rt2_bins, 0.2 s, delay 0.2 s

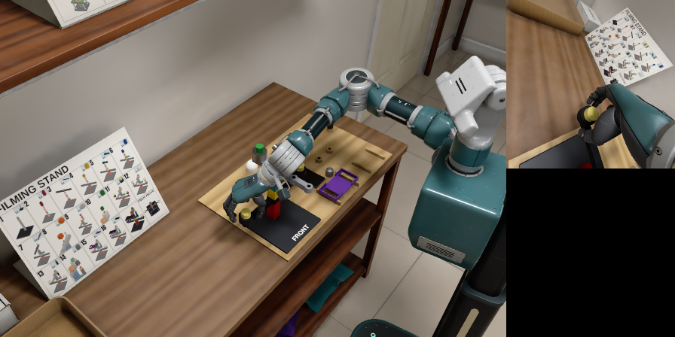R 527 133 122, 0 0 -100, 82 57 0, 53, tips 15 12 124, 24 81 126, 6 81 125, -10 41 63, -22 40 57. Base. Camera 53 933 1179, 36 -63 -69, -87 -50 1

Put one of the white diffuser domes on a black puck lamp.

0 128 128 144 128 128 128 117 128 128 128 128 128 128 128 128 128 128 128 128 129 128 129 128 128 128
